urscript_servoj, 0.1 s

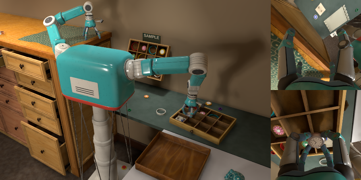R joints 70 105 -117 116 85 -40 -89, 248 -537 77, 0 1 -100, -36 93 1, 40, tips 0 -26 123, 27 0 123, 0 28 123, -27 0 123. L joints 98 75 -60 106 -63 109 -31, 385 289 461, 0 0 -100, 0 -100 0, 126, tips 0 73 123, 73 0 123, 0 -73 123, -73 0 123. Torso joints 536. Base. Camera -1083 -797 1021, 78 38 -50, 43 -90 -2
servoj([1.2155, 1.8396, -2.0438, 2.0299, 1.4846, -0.6952, -1.5455]) # right
rq_move(173) # right
set_thumb([0.000, -0.026, 0.123]) # right
set_index([0.027, 0.000, 0.123]) # right
set_middle([0.000, 0.028, 0.123]) # right
set_ring([-0.027, 0.000, 0.123]) # right
servoj([1.7111, 1.3162, -1.0453, 1.8508, -1.1008, 1.9063, -0.5446]) # left
rq_move(0) # left
set_thumb([0.000, 0.073, 0.123]) # left
set_index([0.073, 0.000, 0.123]) # left
set_middle([0.000, -0.073, 0.123]) # left
set_ring([-0.073, 0.000, 0.123]) # left
set_torso([0.536])
set_base([0.000, 0.000, 0.0000])

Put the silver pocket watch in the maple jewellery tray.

servoj([1.1716, 1.8922, -2.0650, 2.0340, 1.4829, -0.6442, -1.7213]) # right
rq_move(203) # right
set_thumb([0.000, -0.015, 0.119]) # right
set_index([0.014, 0.000, 0.119]) # right
set_middle([0.000, 0.014, 0.118]) # right
set_ring([-0.014, 0.000, 0.118]) # right
set_base([0.000, 0.000, -0.0002])
